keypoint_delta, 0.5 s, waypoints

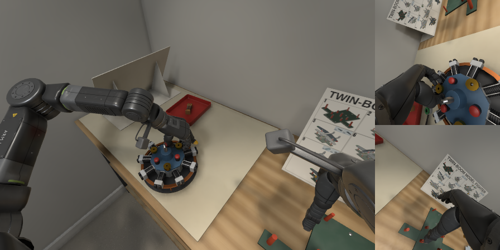R 216 324 137, 0 100 0, 67 0 74, 96, tips 15 -12 123, 21 106 124, 4 106 125, -13 107 122, -28 104 102. L -68 459 392, -11 97 20, -99 -10 -3, 28, tips 15 -25 124, 24 -68 126, 6 -68 125, -10 -42 59, -21 -40 54. Base. Camera 1398, -5 68 73, 100 8 0

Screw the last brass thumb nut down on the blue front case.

R500500499501500501501500501 L517500525495500413445500495t500500500i500500500m500500500r500501506l500501505 B500500500
